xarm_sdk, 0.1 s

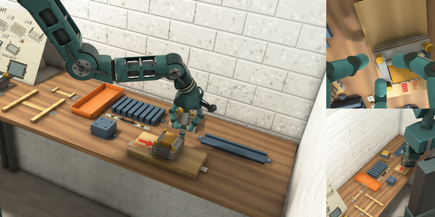R 512 -240 108, -3 0 -100, -96 28 3, 37, tips 0 -28 152, 23 13 152, -23 13 153. Base. Camera -199 -975 794, 55 66 -52, 80 -59 9
arm.set_servo_cartesian([512.0, -240.3, 108.3, 178.4, -0.6, -106.0])
arm.set_gripper_position(215)
arm.move_thumb(0.0, -27.7, 152.5)
arm.move_index(23.1, 13.3, 152.2)
arm.move_middle(-23.0, 13.3, 152.8)
base.move(0.0, 0.0, 0.0)

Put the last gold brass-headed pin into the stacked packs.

arm.set_servo_cartesian([498.6, -232.7, 141.5, 178.2, -0.6, -106.0])
arm.set_gripper_position(365)
arm.move_thumb(0.0, -40.1, 152.5)
arm.move_index(35.3, 20.3, 152.3)
arm.move_middle(-34.9, 20.1, 152.8)
base.move(-0.1, 0.0, 0.0)
